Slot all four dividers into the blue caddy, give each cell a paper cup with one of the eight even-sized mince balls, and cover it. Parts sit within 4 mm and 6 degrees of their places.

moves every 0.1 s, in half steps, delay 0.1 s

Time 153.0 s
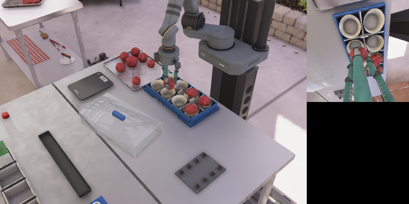C541 R508743565500600500538500592047e527629604

R548502426499516499500
R538512442499512499500
R522528468500508500500
R507540487
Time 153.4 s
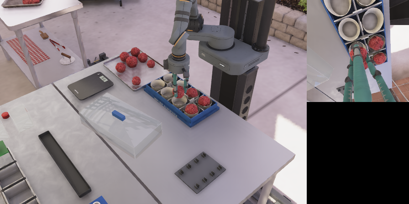C541 R518746549500600501549499587047e530632590

R501542499497500500500
R499538501e499524493
R499524501e500520503
Re500508503
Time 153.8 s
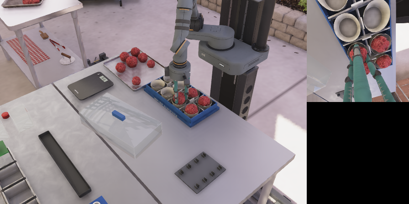C541 R518753549500600500549500587047e529635587

hold
hold
R501500501500500500519
hold
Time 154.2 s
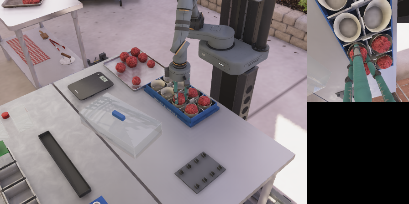C541 R518754549500600500549500587047e529637587

hold
hold
hold
hold
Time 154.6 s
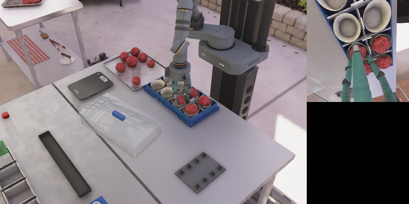C541 R518754549500600500549500587066e529636587

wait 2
R500474500
R497446503
R486428514
R472428529500500500503
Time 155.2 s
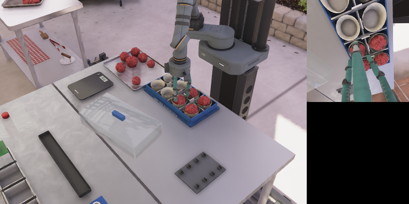C541 R518746550500600500549500587066e530633590

R451454550
R433486569
R426502576
R426504576
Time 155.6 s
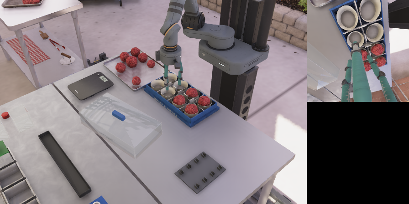C541 R506738562500600499549501587069e528628602

R427504575
R427504575
R427504575
R426504576
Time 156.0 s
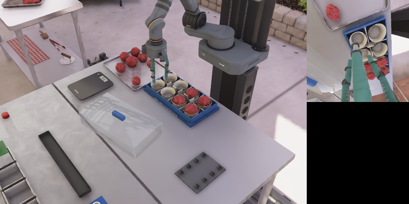C541 R490739579500600499549500587069e522628612

R427504577
R427504575
R427504575
R426504576e465520536
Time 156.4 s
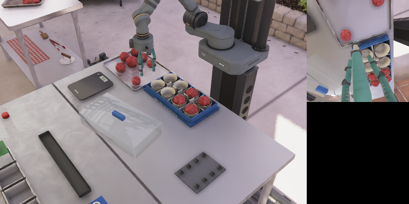C541 R475740595501600499549500587069e515630619

R427504575e465524536
R429504576
R427504575
R426504573
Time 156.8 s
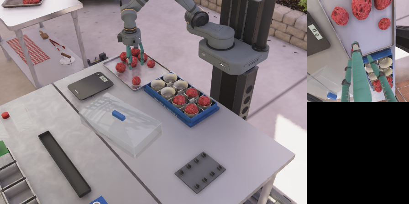C541 R459740613501600499549500587069e507635627

R427504575
R429506573
R436512566
R448522552
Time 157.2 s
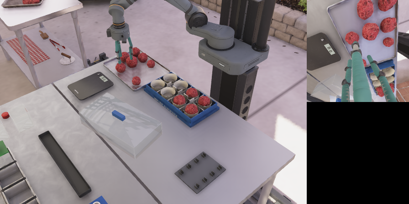C541 R443742629501600499549500587069e496642634

R468534530
R488540511
R499526501
R501508499
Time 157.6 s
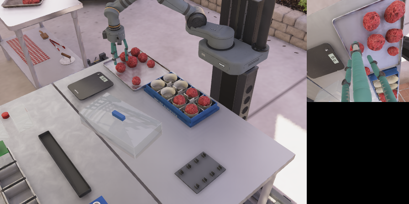C541 R438749635501600500549500587069e490648637

hold
hold
R499516501
R499532501
